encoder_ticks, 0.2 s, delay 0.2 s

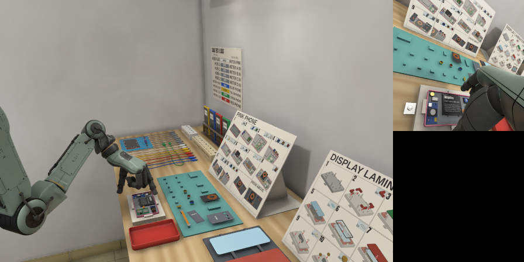R joints -66 3 118 -40 -107 61, 360 331 62, 3 -1 -100, 98 -20 3, 81, tips 19 -12 148, 20 124 149, 7 52 90, -13 48 80. Torso joints 635. Camera 619 -724 603, -3 96 -29, 100 1 -5
1295,2080,3392,1599,832,2744,81,19,-12,148,20,124,149,7,52,90,-13,48,80,635

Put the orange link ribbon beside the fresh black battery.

1308,2080,3399,1603,836,2726,69,19,-3,149,20,115,150,7,52,89,-13,48,80,635
